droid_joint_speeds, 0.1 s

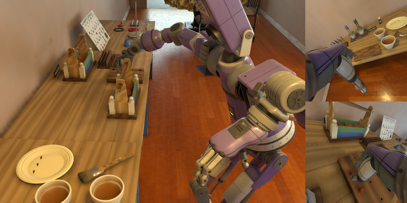R joints 119 88 -126 54 93 -27 46, 374 -769 875, 19 8 -98, 37 -93 0, 15, tips 15 26 124, 15 68 126, 6 44 75, -10 40 66. L joints 91 112 -35 115 106 -78 12, 342 442 1192, 0 0 -100, -100 0 0, 96, tips 15 12 123, 21 -106 124, 4 -106 125, -13 -107 122. Torso joints 432. Base. Camera 629 853 1663, -24 -82 -53, -96 27 1

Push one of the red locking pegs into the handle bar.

[-0.26, -0.16, -0.13, -0.14, 0.34, 0.25, -0.05, 0.85, 0.000, 0.000, 0.000, 0.000, 0.000, 0.000, 0.000, 0.000, 0.000, 0.000, 0.000, 0.000, -0.01, -0.01, 0.01, 0.00, 0.00, 0.00, 0.00, 0.00, 0.000, 0.000, 0.000, 0.000, 0.000, 0.000, 0.000, 0.000, 0.000, 0.000, 0.000, 0.000, 0.000, 0.000, 0.000, 0.00]
